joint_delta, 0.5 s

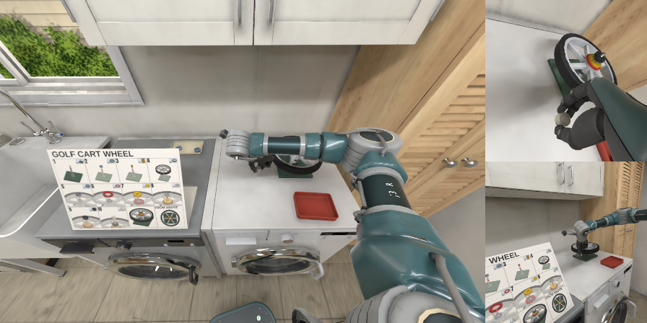R joints 84 43 -95 104 -128 106 -55, 550 -206 962, 1 -3 -100, 43 -90 3, 16, tips 15 31 124, 24 61 126, 6 63 125, -10 43 55, -22 42 51. Torso joints 728. Base. Camera 132 -26 1452, 68 -19 -71, -27 -96 0

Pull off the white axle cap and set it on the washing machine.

R499374399477538474648485t501506498i499497499m500497499r500500501l500500501 T499
